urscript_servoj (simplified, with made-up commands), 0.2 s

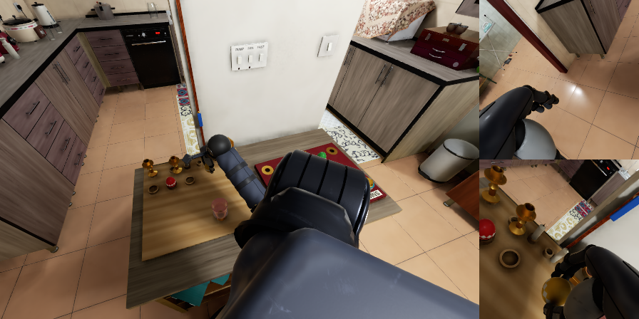R joints -1 15 27 111 7 -80 12, 447 -468 124, 0 0 -100, 83 -56 0, 33, tips 15 22 124, 24 70 126, 6 70 125, -9 41 57, -21 40 52. L joints 60 92 -67 141 52 -69 69, 399 340 297, 0 0 -100, -98 -20 0, 96, tips 15 12 123, 21 -106 124, 4 -106 125, -13 -107 122, -28 -104 102. Torso joints 814. Base. Head -61 47. Camera 88 -70 726, 33 -60 -73, -88 -48 0
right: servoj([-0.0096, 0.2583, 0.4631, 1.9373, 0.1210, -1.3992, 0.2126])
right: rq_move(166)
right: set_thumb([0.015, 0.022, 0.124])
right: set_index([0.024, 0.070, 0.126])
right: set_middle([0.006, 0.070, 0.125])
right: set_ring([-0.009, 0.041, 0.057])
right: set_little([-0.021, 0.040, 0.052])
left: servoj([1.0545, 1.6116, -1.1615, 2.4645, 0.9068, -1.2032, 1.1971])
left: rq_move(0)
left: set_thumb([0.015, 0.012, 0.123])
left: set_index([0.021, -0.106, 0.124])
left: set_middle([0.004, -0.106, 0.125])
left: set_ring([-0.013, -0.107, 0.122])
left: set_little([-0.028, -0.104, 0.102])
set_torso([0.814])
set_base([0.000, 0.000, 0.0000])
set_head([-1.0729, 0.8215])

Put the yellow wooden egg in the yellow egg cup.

right: servoj([-0.1009, 0.2392, 0.5861, 2.0347, 0.1472, -1.4316, 0.2110])
right: rq_move(205)
right: set_thumb([0.016, 0.035, 0.121])
right: set_index([0.023, 0.063, 0.123])
right: set_middle([0.006, 0.063, 0.123])
right: set_ring([-0.010, 0.042, 0.057])
right: set_little([-0.021, 0.041, 0.052])
left: servoj([1.0528, 1.6130, -1.1635, 2.4655, 0.9029, -1.2006, 1.1990])
set_base([0.000, 0.000, 0.0002])
